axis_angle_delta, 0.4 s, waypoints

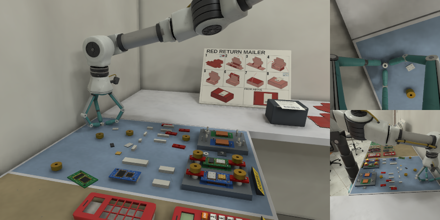R 699 -370 -16, 7 -7 -100, -69 72 -10, 24, tips 0 -18 168, 16 9 168, -16 9 168. Base. Camera 308 315 298, 21 -93 -30, -97 -22 2

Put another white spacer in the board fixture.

position: 0.0 0.0 -0.3; rotation: -0.31 -0.16 0.94 0.5; gripper: 1.8; thumb: 0.0 0.4 0.0; index: -0.4 -0.2 0.0; middle: 0.4 -0.2 0.0
base: 0.1 0.1 0.0
